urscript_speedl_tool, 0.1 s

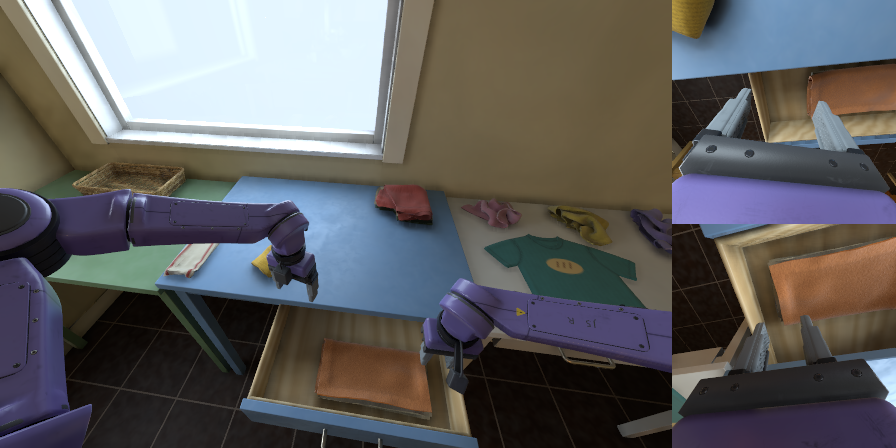R 218 575 214, 0 100 0, -99 0 14, 42. L -96 522 356, 1 100 0, 91 -1 -40, 80. Base. Head 9 41. Camera 1450, 0 66 75, 100 0 0

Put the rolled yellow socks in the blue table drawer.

speedl(in_tool([0.000, 0.000, 0.000, 0.00, 0.00, 0.00]), a=5) # right
rq_move(140) # right
speedl(in_tool([0.078, -0.146, 0.000, -0.03, -0.04, 0.39]), a=5) # left
rq_move(26) # left
set_base([0.000, 0.000, 0.00])
set_head([0.00, 0.00])
